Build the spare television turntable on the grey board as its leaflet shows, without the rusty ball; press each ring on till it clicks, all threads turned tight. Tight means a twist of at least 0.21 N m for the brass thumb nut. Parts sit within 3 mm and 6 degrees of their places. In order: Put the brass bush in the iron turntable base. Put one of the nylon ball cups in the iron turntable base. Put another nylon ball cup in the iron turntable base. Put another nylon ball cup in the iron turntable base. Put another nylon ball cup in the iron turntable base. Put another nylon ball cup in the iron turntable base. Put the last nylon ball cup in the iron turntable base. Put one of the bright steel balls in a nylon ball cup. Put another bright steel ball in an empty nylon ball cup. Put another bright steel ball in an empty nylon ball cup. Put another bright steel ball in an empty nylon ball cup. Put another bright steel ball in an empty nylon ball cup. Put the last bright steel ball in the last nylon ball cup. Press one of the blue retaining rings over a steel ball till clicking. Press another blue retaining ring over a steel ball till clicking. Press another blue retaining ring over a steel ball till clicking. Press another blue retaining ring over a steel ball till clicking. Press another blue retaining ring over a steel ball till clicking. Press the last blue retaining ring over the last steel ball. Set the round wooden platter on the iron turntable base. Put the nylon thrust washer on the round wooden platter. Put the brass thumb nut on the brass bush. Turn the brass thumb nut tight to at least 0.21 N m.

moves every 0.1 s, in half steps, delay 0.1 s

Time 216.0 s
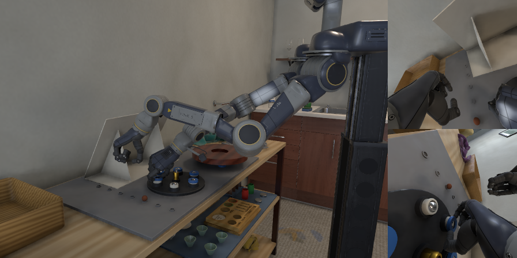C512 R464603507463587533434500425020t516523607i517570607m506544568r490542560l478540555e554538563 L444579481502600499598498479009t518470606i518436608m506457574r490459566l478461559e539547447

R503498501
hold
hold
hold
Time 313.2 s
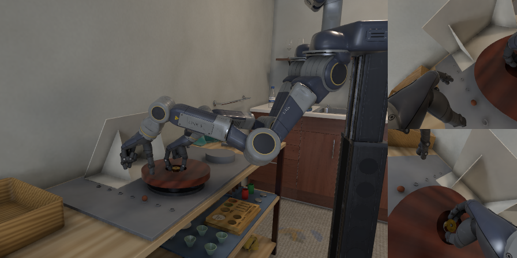C512 R483594515500600500407501537031t512523624i524570625m506569625r490541558l478540553e578557539 L454580474500600500585500447093t515507624i524399626m506399625r490460566l478461560e546551439

Ri500501500
R501498502500496500500r500500501l501500501
R501498502500492500500t501498500i500502500m500503500r500499503l500500503
R503492501500482500500t502498500r500498503l500500503
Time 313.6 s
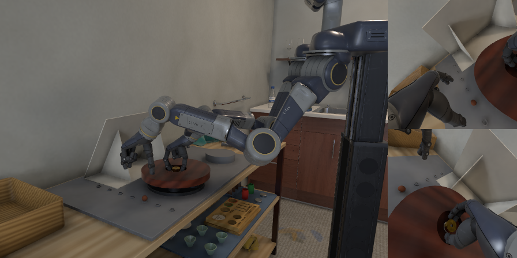C512 R482594515501600500406501535034t513522624i524571625m506571625r490540559l478540554e578557539 L454580474500600500585500447093t515507624i524399626m506399625r490460566l478461560e546551439

R503486501500466500500t502499500r500499503l500500503
R503490501500440500500r500500502
R503496501500414500500r500500502l500500502
R503498503498400501500r500500502
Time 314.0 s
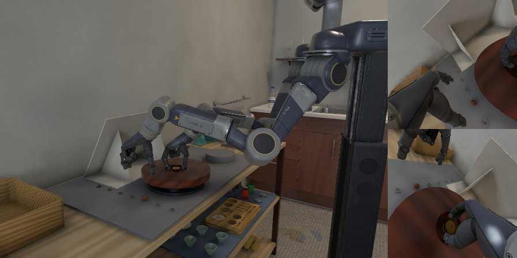C512 R482592514501600500400501500038t514520624i524573625m506573625r490539563l478540557e579559543 L454580474500600500585500447093t515507624i524399626m506399625r490460566l478461560e546551439

R503498503498398501500
R503498501498396501500r500501502l501499502
R500498500498394501500t501501500i500499500m500499500
R501498502498402501500t501504500i500496500m500496500
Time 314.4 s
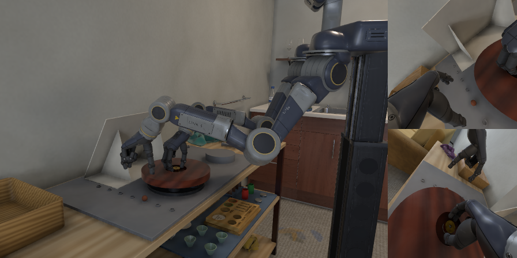C512 R482592514501600501436501423038t515521624i524573625m506573625r490540566l479539560e570556552 L454580474500600500585500447093t515507624i524399626m506399625r490460566l478461560e546551439

R503496503498414501500t500504500m500496500
R503498501498424501500t500504500i500496500m500496500
R504502501498440501500t500498500i500496500m500496500
R504508501500456500500i500496500m500496500
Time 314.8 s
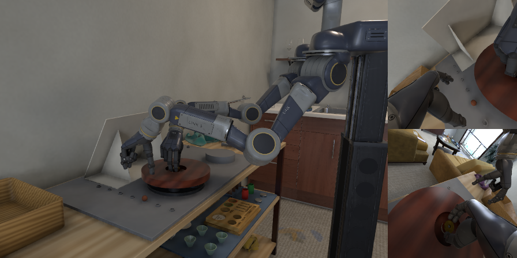C512 R482593514500600501483501401030t515524624i524568625m506568625r490540566l479539560e560545554 L454580474500600500585500447093t515507624i524399626m506399625r490460566l478461560e546551439

R505508503500486500500t500504500i499500500m500500499l500500499
R505502503500520500500t500511498i500498499m500498499r500501498l500500498
R505500503500548500500t501516497i499496499m500496499r500500497l500500497
R504498501500568500500i500495499m500495499
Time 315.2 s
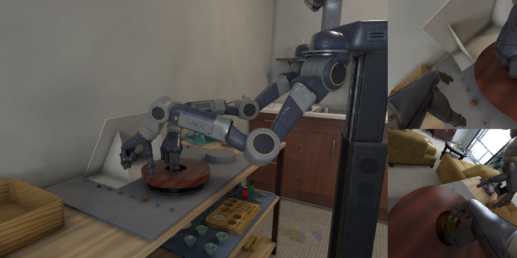C512 R482594515500600501478501402025t514526624i524566625m506565624r490540564l479539558e560545554 L454580474500600500585500447093t515507624i524399626m506399625r490460566l478461560e547551439

R504498499500578500500t503513497i499494499m500495499r500500497l501501497e563570486
R506498498500590500500t504513497i499492498m500494498r500500497
R506498498500600500500r500500497l501501498
R505498496500602500500t505513497r500500497l500500498e555534467
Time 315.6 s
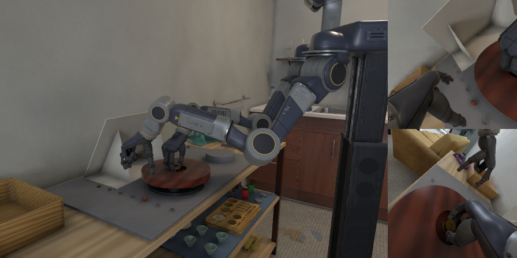C512 R482594515501600501429501429023t513527624i524566625m506565624r491540561l479540555e570556552 L454580474500600500585500447093t515507624i524399626m506399625r490460566l478461560e546551439

R505498496500602500500l500500498
R505498496500602500500t506514497r499501497l500500498
R503500497501602502500
R503498497501586502500t503507499i499497499m500497499r500500499
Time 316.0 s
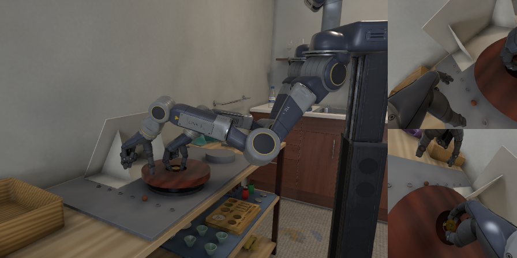C512 R482594515501600500400501507023t513527624i524566625m506565624r490541557l479540552e579560543 L454580474500600500585500447093t515507624i524399626m506399625r490460566l478461560e546551439

R503498497501562502500t499500500i500499500m500500501r501499501l500500501
R503498497501536502500t500498500i500501500m500501500
Rt501497500i500503500m500502500r500500501
R502498499500504500500t501496500i500504500m500503499
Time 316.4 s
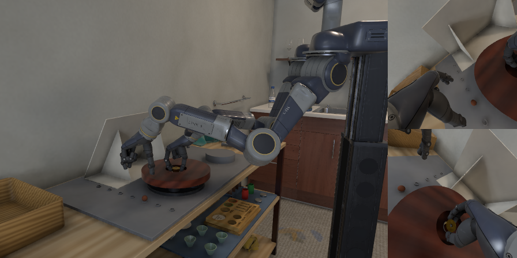C512 R482594515500600500407500536028t512525624i524568625m506567625r491540558l479540553e578557539 L454580474500600500585500447093t515507624i524399626m506399625r490460566l478461560e546551439

Rt500497500
Ri500501500m500502500
R503498501500498500500
R503498501500494500500r500500501l500500501
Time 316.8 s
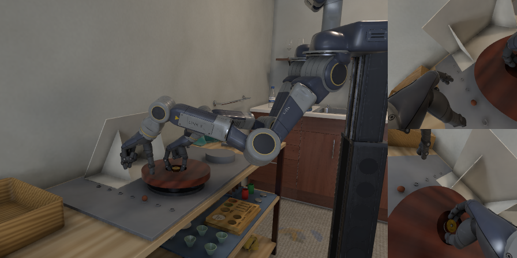C512 R482594514500600500407500537033t512522624i524570625m506570625r491540559l479540553e578557539 L454580474500600500585500447093t515507624i524399626m506399625r490460566l478461560e546551439

R503494501500486500500t502498500i500502500m500503500r500500502l500500502
R503488501500474500500
R503488503500452500500i500502500r499501504l500500502
R503494503500422500500t501500500r499500504
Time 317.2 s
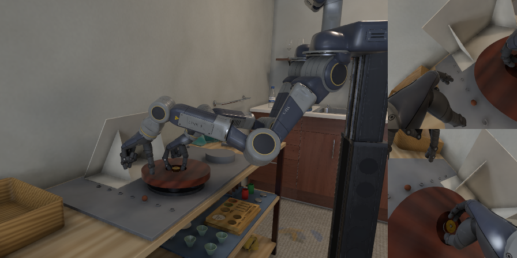C512 R482593514501600500402501521037t514520624i524572625m506572625r491540561l478540555e578558540 L454580474500600500585500447093t515507624i524399626m506399625r490460566l478461560e546551439

R503498503498404501500t501500500i500501500r500500504l500500502
R503498501498398501500r500500502
R501498502498396501500r500500502l500500502e462480527
R501498502498394501500
